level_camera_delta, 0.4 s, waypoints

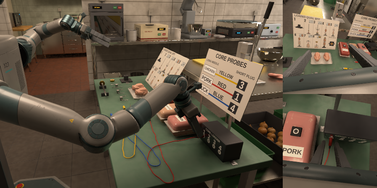R 247 491 757, 45 88 13, 28 0 -96, 30. L -205 200 1289, 89 45 1, 19 -35 -92, 128. Camera 1309, 0 39 92, 100 -1 0

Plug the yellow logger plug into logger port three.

R423429539500465500500 L499500500
